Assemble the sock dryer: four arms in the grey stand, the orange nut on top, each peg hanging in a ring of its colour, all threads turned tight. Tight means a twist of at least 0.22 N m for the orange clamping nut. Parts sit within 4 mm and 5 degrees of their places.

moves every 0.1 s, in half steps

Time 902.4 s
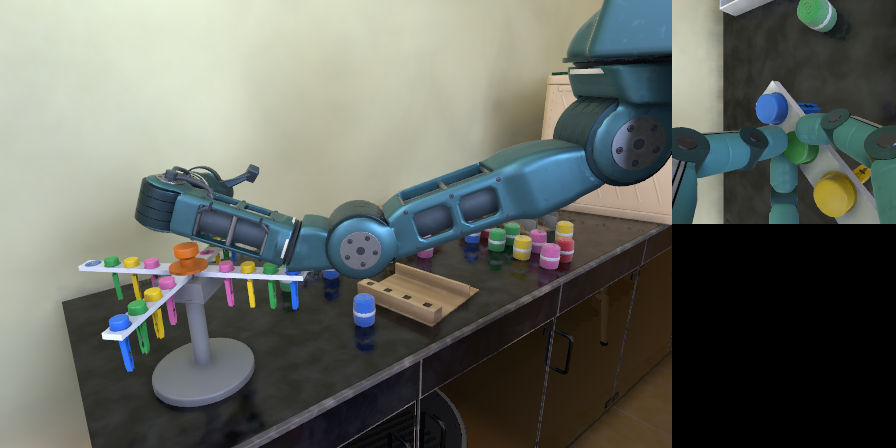C518 R444566440504570571494572430012t500493646i515509651m485509651e504553386

hold
R500506503
R500500500m516491491
R500498500t500495502i489494494m511494494
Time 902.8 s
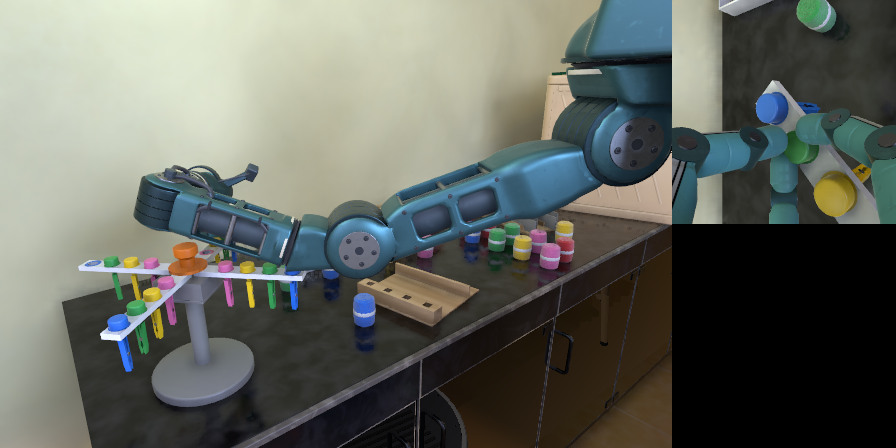C518 R443566440505570571495571430012t500493646i516509651m485509651e504553386

Rt500487505i499499499m501499499
Rt500483506i506503501m494503501
Rt500486504i507504501m493504501
Rt500493502i507504502m493504502
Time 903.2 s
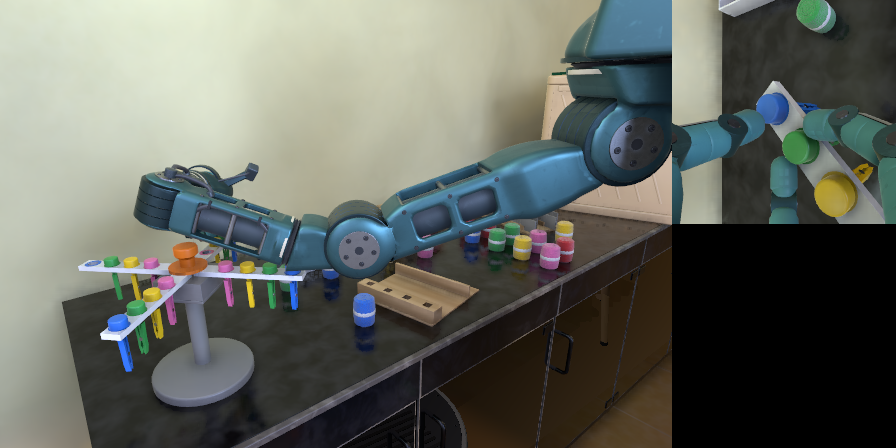C518 R444566440505570571495571430032t500475652i521512652m479512652e504553386

Ri503502501m497502501
hold
R500496500i499500500
R500480500m501500500
